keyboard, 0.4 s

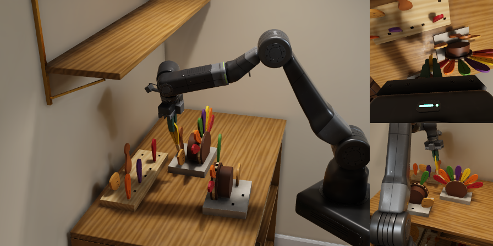R -57 810 1625, 3 98 18, 43 -17 89, 7. Base. Camera 1046, -1 44 90, 100 2 0

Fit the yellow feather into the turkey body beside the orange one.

> d22 r14 s48 k1 q25 l5 x7
